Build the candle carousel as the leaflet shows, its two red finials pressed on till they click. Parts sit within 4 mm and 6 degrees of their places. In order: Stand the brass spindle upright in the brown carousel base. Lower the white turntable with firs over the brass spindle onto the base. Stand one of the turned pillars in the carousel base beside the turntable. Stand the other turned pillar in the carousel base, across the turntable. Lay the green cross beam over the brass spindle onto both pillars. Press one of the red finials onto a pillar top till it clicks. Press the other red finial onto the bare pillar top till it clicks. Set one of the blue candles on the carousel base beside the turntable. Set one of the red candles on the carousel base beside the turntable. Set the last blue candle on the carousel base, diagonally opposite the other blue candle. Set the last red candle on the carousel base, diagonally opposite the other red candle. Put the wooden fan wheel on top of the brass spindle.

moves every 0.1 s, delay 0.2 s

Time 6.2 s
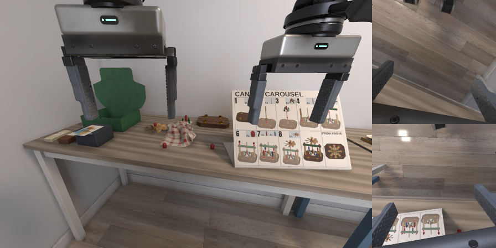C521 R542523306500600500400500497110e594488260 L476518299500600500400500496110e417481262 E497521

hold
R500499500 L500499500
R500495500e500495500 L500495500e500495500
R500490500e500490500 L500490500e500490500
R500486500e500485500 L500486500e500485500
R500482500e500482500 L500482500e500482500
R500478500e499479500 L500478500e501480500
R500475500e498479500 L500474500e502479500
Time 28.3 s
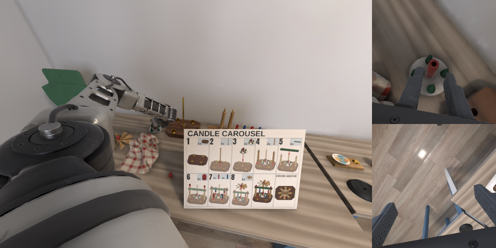C537 R594523210500600500437500578110e586500146 L451625416452564560579501562030e441544343 E550537

L493509509
L498503503
hold
hold
L500500500501500500470
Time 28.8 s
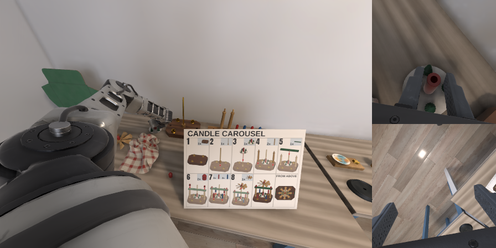C537 R594523210500600500437500578110e586500146 L447631421453565560579500562030e444547343 E550537

hold
hold
hold
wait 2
L499492500
L499483500
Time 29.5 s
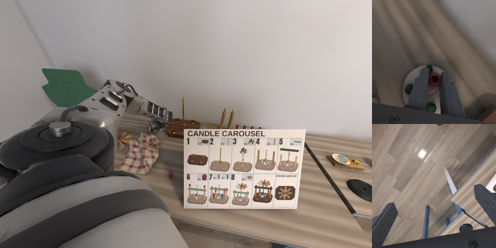C537 R594523210500600500437500578110e586500146 L447631421453564560579499562016e444547343 E550537

L500470500
L501459500
L500451500
L500447500
L500446500
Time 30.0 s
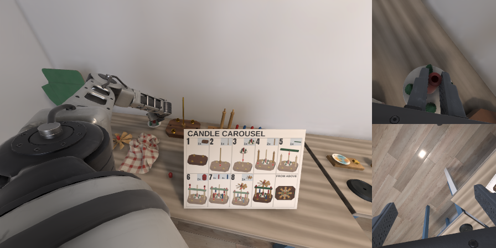C537 R594523210500600500437500578110e586500146 L447613421453564560579499562016e434540340 E550537

L501447500
L505448500
L511449499500501501500
L521453498500502501500
L531459497500502500500
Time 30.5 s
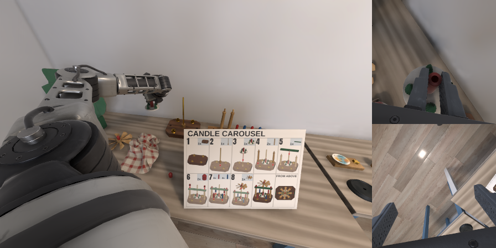C537 R594523210500600500437500578110e586500146 L451581420453564561579500561016e426535336 E550537

L541469496500504500500e520490510
L547478496500504500500e525488511
L552488495500505500500
L554495495500505500500
R500499500 L554499495500505500500
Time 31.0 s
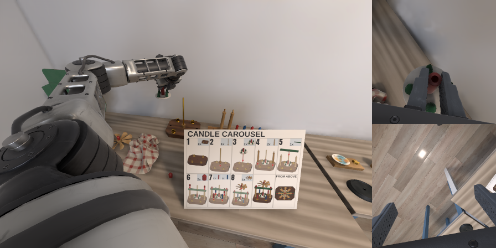C537 R594523210500600500437500578110e586500146 L475568417458564564584500555016e436530341 E550537

L552500494500505500500
L547501494500505499500
L539500496500504499500
L522500498
hold
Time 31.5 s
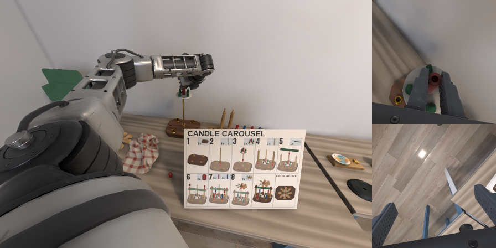C537 R594522210500600500437500578110e586500146 L499568415464565567588499548016e454529346 E550537

hold
hold
hold
hold
L492501504
L485503508
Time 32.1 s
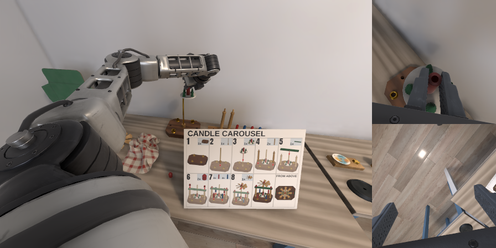C537 R594522210500600500437500578110e586500146 L500568414464565567588499548016e455529346 E550537

L483504508
L486504506
L493505504
L498507501
L500508500
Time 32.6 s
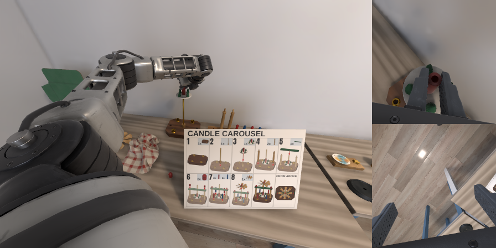C537 R594522210500600500437500578110e586500146 L494570418464565567588499548016e451530345 E550537

L500507500
L500504500
hold
hold
L500511500
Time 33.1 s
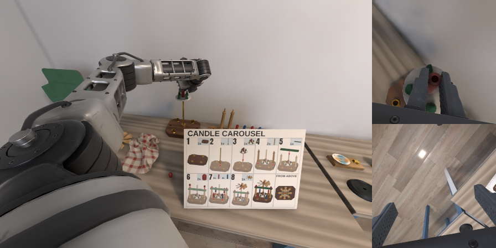C537 R594522210500600500437500578110e586500146 L493573418464565567588499548016e451531345 E550537

L500523500e504502501
L500530500e504505501
L501531500
L500532500
L500532500
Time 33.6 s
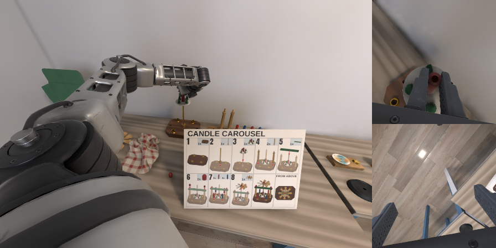C537 R594523210500600500437500578110e586500146 L493583418464565567588499548016e453534346 E550537

L500532500
L500532500
L500532500
L500532500
L500530499
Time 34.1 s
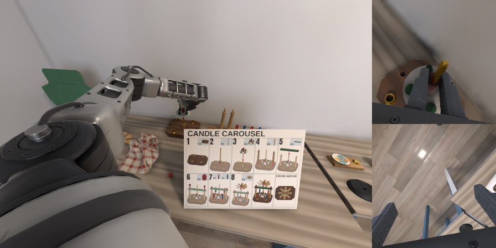C537 R594523210500600500437500578110e586500146 L493601418464565567588499548016e457540346 E550537

L500528499
L500524500
L500520500e510507500
L500511500
L501503500
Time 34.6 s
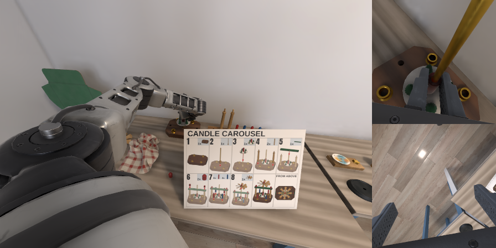C537 R594523210500600500437500578110e586500146 L493618418464565567588499548016e462546346 E550537

hold
hold
L500500500501500500514
hold
L499500500
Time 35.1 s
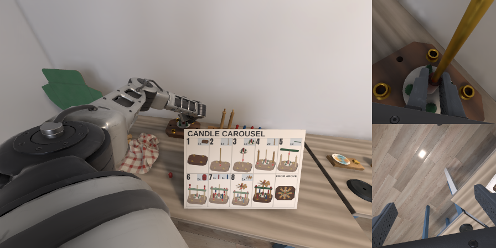C537 R594523210500600500437500578110e586500146 L494618418464565567588499548016e462546346 E550537

hold
L500499499
L503495495
L505491491
L507488488
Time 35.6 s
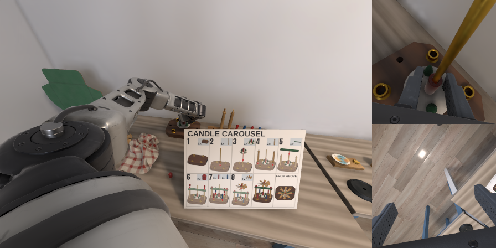C537 R594523210500600500437500578110e586500146 L494618417464564568588499548030e462546346 E550537

L509487487499501500500
L516487486499504500500
L524487485499508500500
L531490488499513500500
L536494493499517500500
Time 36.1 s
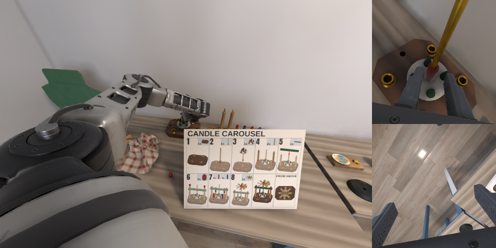C537 R594523210500600500437500578110e586500146 L500611410467565569590499544030e460542346 E550537

L538497495498518500500
L538497495498518500500
L539496494498519499500
L538496494498519499500e509495501
L538497494498519500500
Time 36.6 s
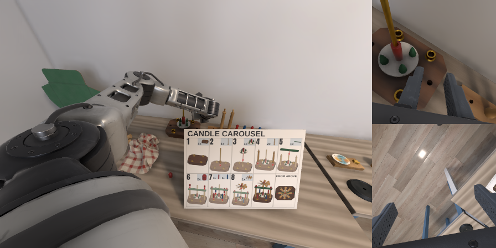C537 R594523210500600500437500578110e586500146 L519608406490567574599500513030e463541346 E550537

L538497493498519500500
L537497493498518500500
L536496493498518500500
L533497494499516500500
L527498495499513500500
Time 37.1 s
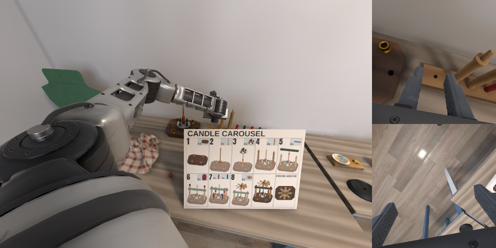C537 R594523210500600500437500578110e586500146 L540607402516570570598500478030e468540346 E550537

L515499497499507500500
L504499499500502500500
hold
hold
hold
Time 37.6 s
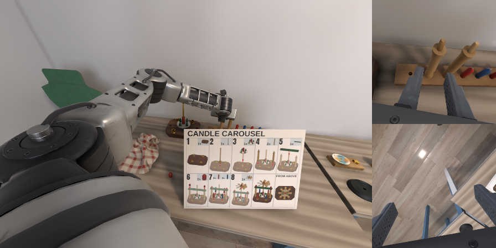C537 R594523210500600500437500578110e586500146 L550606400526570566593500463030e471540346 E550537

hold
hold
L499501500
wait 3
L503507507
L506515514
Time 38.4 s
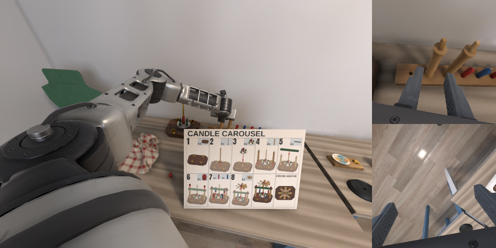C537 R594523210500600500437500578110e586500146 L549606400526570566593500463030e471540346 E550537

L508519517
L507519518
L506517517
L505514514
L503508507
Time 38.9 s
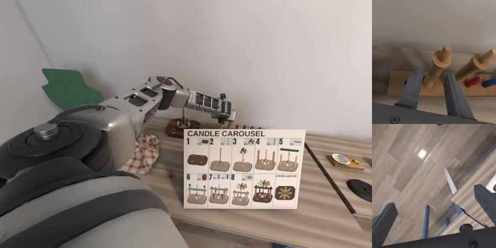C537 R594523210500600500437500578110e586500146 L553615409526571566593500464030e480546344 E550537

L501502502
hold
L500500500500500500470
hold
hold
hold
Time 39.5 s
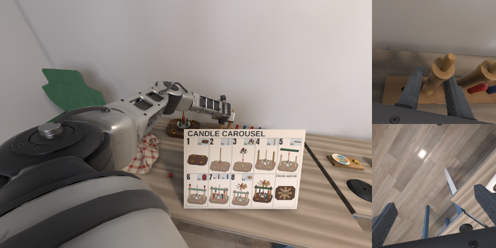C537 R594523210500600500437500578110e586500146 L554617411526570566593500463017e482548343 E550537

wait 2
L500494500
L500487500
L500482500
L498481500
L487482501500502500500e483485506
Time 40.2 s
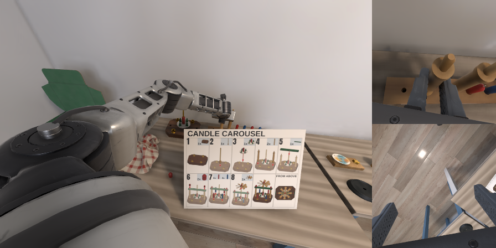C537 R594523210500600500437500578110e586500146 L554613411526570566593500463016e481545344 E550537

L474484502500504500500
L460492503500506500500
L452500503500507500500
L449504503500507500500
L450504503500507500500
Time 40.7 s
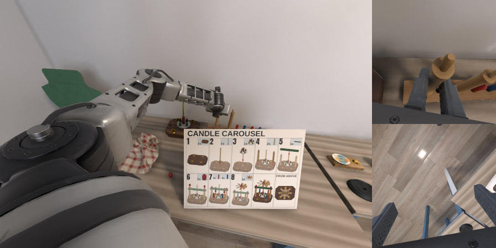C537 R594522210500600500437500578110e586500146 L540606412530570564590500457016e462539346 E550537

L455504503500506500500
L464503502500505500500
L480502501
hold
L500500500
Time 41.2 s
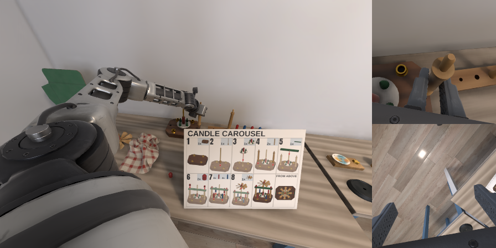C537 R594522210500600500437500578110e586500146 L517608414537570561585500447016e443538344 E550537

hold
hold
L500502501
L501504501
L501505500
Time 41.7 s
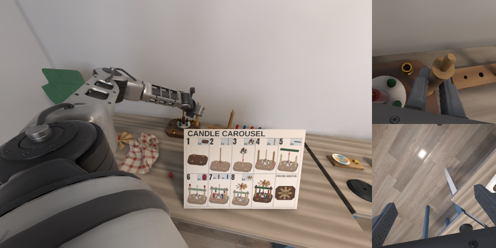C537 R594522210500600500437500578110e586500146 L516609414537570561585500448016e443538344 E550537

L500505499
L500505499
L500505500
L500505500
L500505500
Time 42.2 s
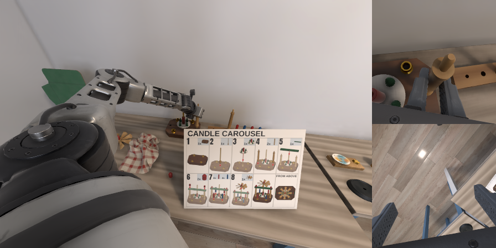C537 R594522210500600500437500578110e586500146 L517611414537570561585500448016e444539344 E550537

L500505500
L500505500
L500505500
L500505500
L500505500
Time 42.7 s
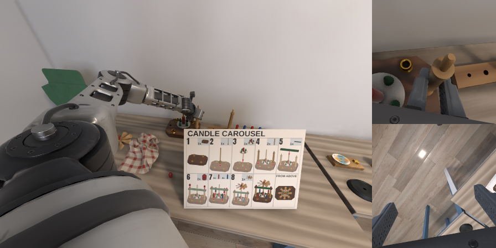C537 R594522210500600500437500578110e586500146 L517614414537570561585500448016e445540344 E550537

L500505500
hold
L500501500
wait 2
L500500500499500500513
hold
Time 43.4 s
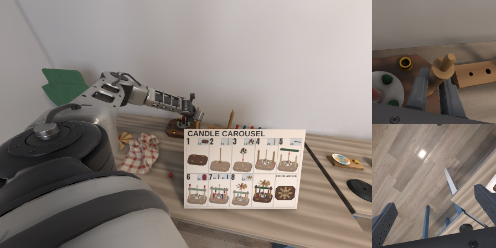C537 R594522210500600500437500578110e586500146 L517616414537570561585500448016e445541344 E550537

hold
hold
L498496497
L494489490
L491483485
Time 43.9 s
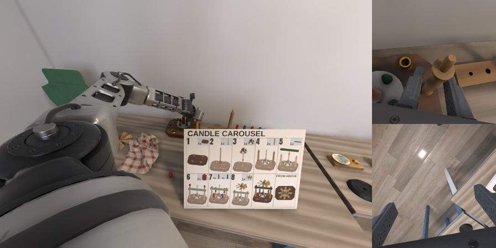C537 R594522210500600500437500578110e586500146 L517616413537571560585500448029e445541344 E550537

L490481484
L498482484
L512484485
L528488487499500501500
L542495492497500502500
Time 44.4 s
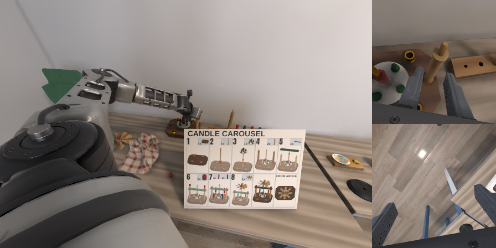C537 R594522210500600500437500578110e586500146 L515606405537571560585500448029e436538341 E550537

L550499496497500502500e545497513
L553500496498500501500
L552500496498500501500
L552500496497500502500
L548500496
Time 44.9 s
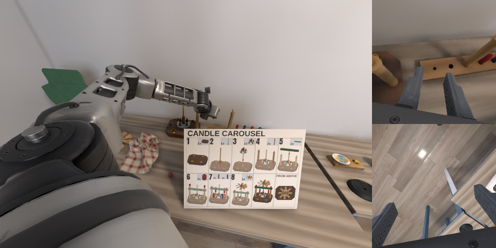C537 R594522210500600500437500578110e586500146 L538605401535574557585500448029e459537346 E550537

L542500496498500501500
L528500497
L512500499
hold
hold
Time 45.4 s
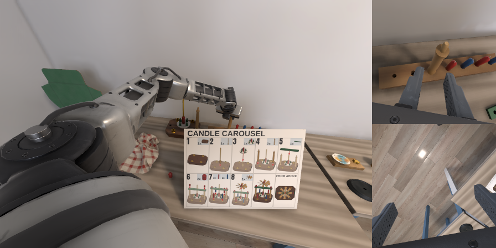C537 R594522210500600500437500578110e586500146 L559605399533577555585500448029e477539345 E550537

hold
L504508506
L507516512
L509521514
L509521515
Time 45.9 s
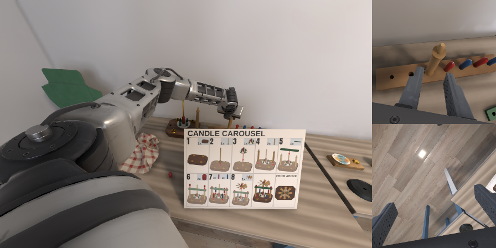C537 R594522210500600500437500578110e586500146 L561607401534577555585500448029e481541344 E550537

L508519514
L507516512
L504509507
hold
hold
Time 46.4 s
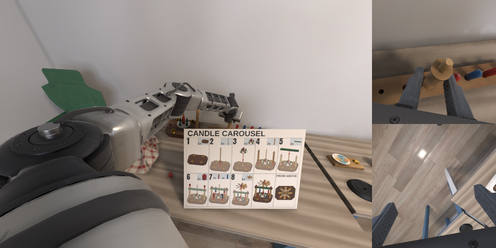C537 R594522210500600500437500578110e586500146 L565617408534577554585500448029e491549340 E550537

L500500500500500500470
L500500500
hold
hold
hold
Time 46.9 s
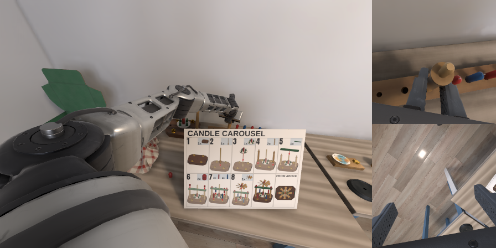C537 R594522210500600500437500578110e586500146 L565617409534577555585500448016e491549340 E550537

hold
L500493500
L500486500
L500482500
L499481499
L491475496e481480509
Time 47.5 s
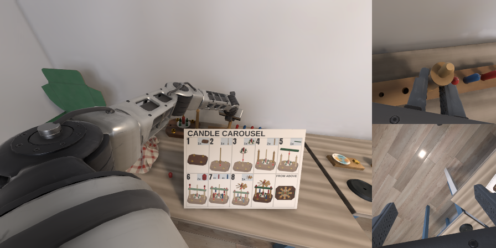C537 R594522210500600500437500578110e586500146 L565611408534577555585500448016e489547341 E550537

L481471492500499500500e468474511
L469470487500498500500
L461472483500498500500
L457474481500498500500
L456474481499498500500
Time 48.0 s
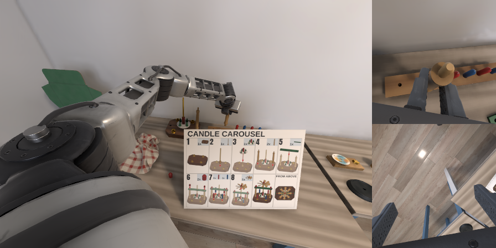C537 R594523210500600500437500578110e586500146 L550596402533576556586500450016e471535346 E550537

L456473481499497500500
L456473482
L455475484500498501500
L453479487500497501500
L450488496499497501500
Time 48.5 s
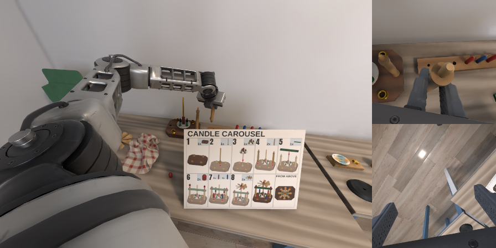C537 R594523210500600500437500578110e586500146 L528583394530576557588500453016e443531344 E550537

L449497507499497500500
L452508519500497500500
L456517526
L459521530500498500500
L460523531500497500500
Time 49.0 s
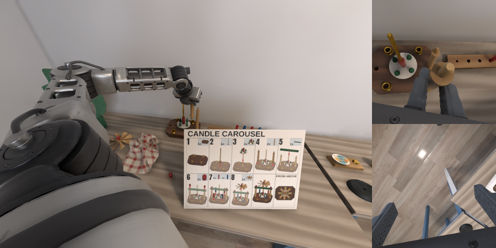C537 R594523210500600500437500578110e586500146 L502584399527577558590500457016e423535335 E550537

L461523531500497500500
L461523531500497500500
L463525529
L466528527500498501500
L477532519
